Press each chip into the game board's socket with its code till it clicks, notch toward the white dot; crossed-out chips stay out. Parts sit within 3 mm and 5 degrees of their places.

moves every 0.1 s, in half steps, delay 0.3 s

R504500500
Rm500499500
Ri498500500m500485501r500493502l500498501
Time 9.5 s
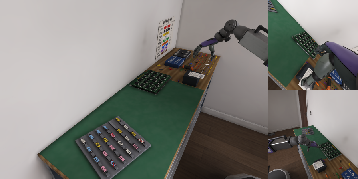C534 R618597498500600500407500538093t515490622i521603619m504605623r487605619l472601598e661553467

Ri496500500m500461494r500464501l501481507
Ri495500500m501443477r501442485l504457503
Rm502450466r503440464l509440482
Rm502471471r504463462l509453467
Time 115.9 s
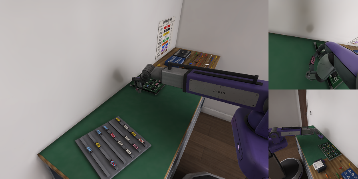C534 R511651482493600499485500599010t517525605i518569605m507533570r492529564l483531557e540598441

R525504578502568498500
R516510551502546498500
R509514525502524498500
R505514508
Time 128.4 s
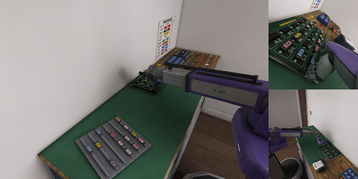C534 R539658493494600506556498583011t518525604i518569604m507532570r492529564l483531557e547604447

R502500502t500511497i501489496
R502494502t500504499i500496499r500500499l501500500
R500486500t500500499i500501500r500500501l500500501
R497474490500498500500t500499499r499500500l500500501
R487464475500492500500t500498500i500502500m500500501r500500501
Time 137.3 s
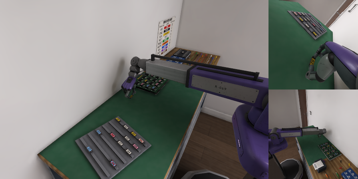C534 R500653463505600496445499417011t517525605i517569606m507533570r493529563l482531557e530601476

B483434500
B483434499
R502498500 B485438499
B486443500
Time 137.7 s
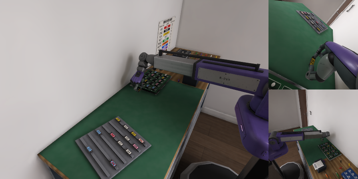C534 R515653484505600495445499417011t517525605i517569606m507533570r493529563l482531557e546601498

B488451500
B490460500
B493471500
B496483500
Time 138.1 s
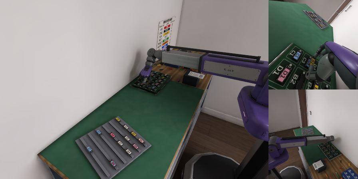C534 R531653505505600495445499417011t517525605i517569606m507533570r493529563l482531557e560601518

hold
hold
hold
hold
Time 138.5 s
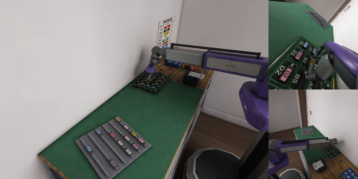C534 R537653514505600495445498417011t517525605i517569606m507533570r493529563l482531557e565601524

hold
R502506496502498504500
R499514492503494506500
R499514494503496506500
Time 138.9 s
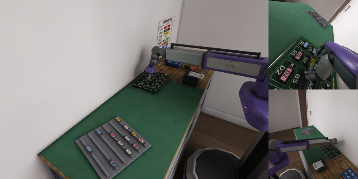C534 R537653514505600495445499417011t517525605i517569606m507533570r493529563l482531557e565601524

R500508498
R502504500
R502506500
R502510500
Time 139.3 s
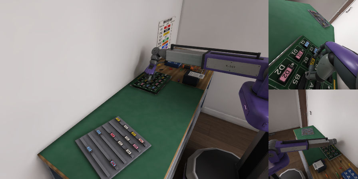C534 R537656513502600497447498415011t517525605i517569606m507533570r493529563l482531557e566603523

R502512500
R502514500
R502522500
hold
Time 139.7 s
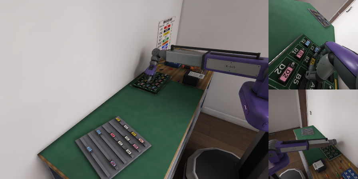C534 R537657513502600497446498416011t517525605i517569605m507533570r493529563l482531557e566604523

hold
R502518500
hold
hold
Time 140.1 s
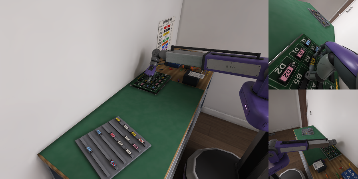C534 R537658513501600497446498416011t517525604i518569604m507533570r493529563l482531557e566605523

R502508500
R502500500t501511497i502489496
R502494500t500504499i500496499
R502486498t500500499i500501500l500500501
R499472490500502500500t500499499l500500501
R497460472500508500500t500498500i500502500m500500501r500500501
R488470433500524500500t500496501i500504500m500501508r499501505l500500502
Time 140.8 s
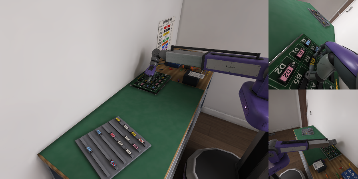C534 R537658513502600497446498416011t517525604i517569604m507533570r493529563l482531557e566604523

R480484396502538502500i499504501m500502509r499500506l501499506
R476494376502546502500m500502509l500501510
R475496370500548502500m499502508r500500506l500501506
R475498368500548502500m499502507r500500505l500501504
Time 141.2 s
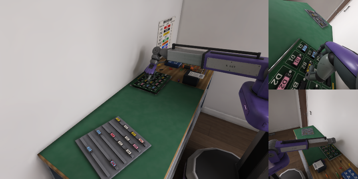C534 R535652504502600497437499422015t517523604i517572604m507533575r492530567l482531559e568599510

R475498368502548502500m500501503r500500504l501501502
R475498368502550502500m500501503r500501503l501501502
R475498370502548504500l500501502
R473500370502548504500r499501502l500501502
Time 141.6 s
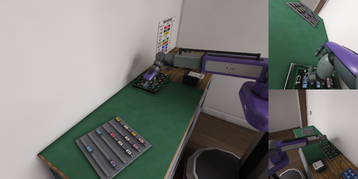C534 R529651478501600498415500447018t517522605i517574605m506536584r492529574l482531566e572598480

R473500368502548502500r499501502l500501502
R473498368502548502500
R473496370502548502500
R473498370500548502500l500500501
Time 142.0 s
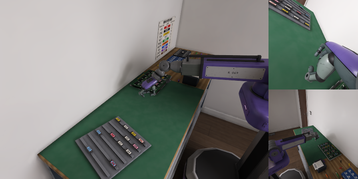C534 R523652452500600500402500479019t517522605i517574605m506536586r491531577l482532569e573598449

R473498370500548500500
R476498372500548500500
R474498374502548500500
R474498372502548500500l501500501
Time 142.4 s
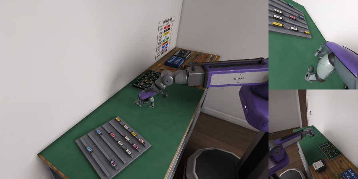C534 R517652425500600502401500512019t517522605i517574605m506536586r491531578l482533570e569598419

R474498372500548500500
R474498372500550500500
R474500374500548498500
R475508384500544498500
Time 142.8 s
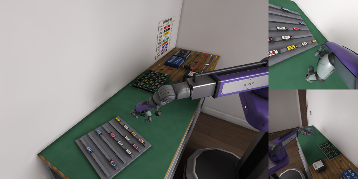C534 R511651398501600504410500544019t517522605i517574605m506536586r491531579l482532570e560598389

R479516402500536498500
R489522441500522500500
R498520478
R502512500
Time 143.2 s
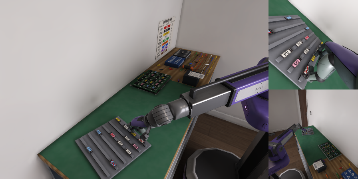C534 R505653373503600503429500571019t517522605i517574605m506536586r491531579l482532570e548600362

hold
hold
hold
hold
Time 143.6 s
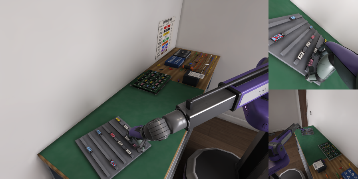C534 R504656368503600503434500575019t517522605i517574605m506536586r491531579l482532570e546603359

hold
R500498502
R500498504
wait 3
R502504500
